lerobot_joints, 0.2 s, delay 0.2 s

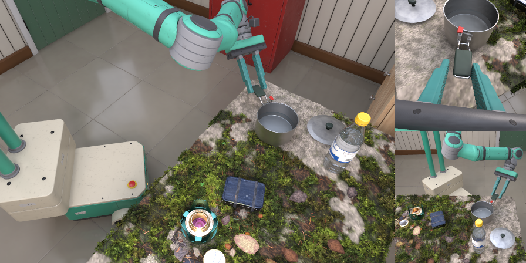R joints 51 80 -111 114 42 -115 -39, 586 -180 861, 17 -73 -66, -97 -23 0, 40. Camera 266 -902 1558, 10 63 -77, 99 -16 0
{"j1.pos": 50.8, "j2.pos": 79.6, "j3.pos": -110.6, "j4.pos": 113.6, "j5.pos": 42.1, "j6.pos": -115.4, "j7.pos": -39.2, "grip.pos": 31}

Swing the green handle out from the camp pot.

{"j1.pos": 46.8, "j2.pos": 81.5, "j3.pos": -110.3, "j4.pos": 106.7, "j5.pos": 49.9, "j6.pos": -115.1, "j7.pos": -33.7, "grip.pos": 31}
